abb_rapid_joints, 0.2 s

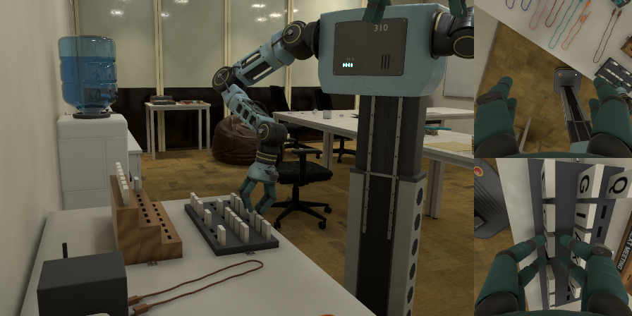R joints 21 64 -78 126 20 -72 106, 281 -243 78, 20 -12 -97, 83 -51 23, 20, tips 19 -18 131, 19 18 131, -19 18 131, -19 -18 131. L joints 138 36 -122 78 -54 98 -57, 503 233 562, 0 0 -100, 0 -100 0, 112, tips 19 66 131, 19 -66 131, -19 -66 131, -19 66 131. Torso joints 821. Base. Camera 1219 461 468, -76 -62 -20, -64 77 1
T_ROB_R: MoveAbsJ [20.9,63.8,-78.1,126.0,20.3,-72.0,106.1], vmax, fine, tool0;
T_ROB_R: g_MoveTo 19.6;
T_ROB_R: Set_thumb [18.7,-18.1,130.6];
T_ROB_R: Set_index [18.6,17.7,130.7];
T_ROB_R: Set_middle [-18.6,17.6,130.6];
T_ROB_R: Set_ring [-18.6,-17.9,131.2];
T_ROB_L: MoveAbsJ [137.9,36.3,-122.0,78.0,-54.0,98.1,-56.5], vmax, fine, tool0;
T_ROB_L: g_MoveTo 111.7;
T_ROB_L: Set_thumb [18.6,66.1,131.0];
T_ROB_L: Set_index [18.6,-66.1,131.0];
T_ROB_L: Set_middle [-18.6,-66.1,131.0];
T_ROB_L: Set_ring [-18.6,66.1,131.0];
Set_torso [821.2];
Set_base [0.0,0.0,0.0];

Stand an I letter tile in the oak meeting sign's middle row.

T_ROB_R: MoveAbsJ [20.2,62.5,-78.6,123.4,19.1,-70.5,106.2], vmax, fine, tool0;
T_ROB_R: g_MoveTo 12.2;
T_ROB_R: Set_thumb [18.7,-14.1,131.6];
T_ROB_R: Set_index [18.6,13.7,131.7];
T_ROB_R: Set_middle [-18.6,13.6,131.6];
T_ROB_R: Set_ring [-18.6,-12.9,131.2];
Set_base [0.1,0.0,0.0];
